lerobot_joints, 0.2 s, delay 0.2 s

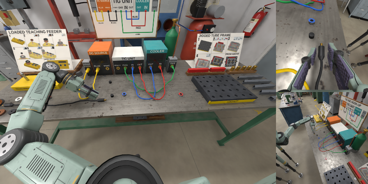R joints -59 85 77 68 49 108 76, 725 100 61, -30 -71 -64, -95 21 21, 30. Torso joints 617. Base. Camera 234 -24 500, 68 -21 -70, -30 -95 0
{"j1.pos": -58.9, "j2.pos": 84.7, "j3.pos": 76.8, "j4.pos": 68.4, "j5.pos": 48.5, "j6.pos": 107.8, "j7.pos": 75.7, "grip.pos": 25, "t1.pos": 617.2, "forward.pos": 0.0, "left.pos": 0.0, "turn_left.pos": 0.0}

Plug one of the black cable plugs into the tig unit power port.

{"j1.pos": -59.9, "j2.pos": 84.5, "j3.pos": 81.5, "j4.pos": 71.3, "j5.pos": 47.4, "j6.pos": 103.9, "j7.pos": 77.8, "grip.pos": 25, "t1.pos": 620.7, "forward.pos": -0.1, "left.pos": 0.0, "turn_left.pos": 0.0}
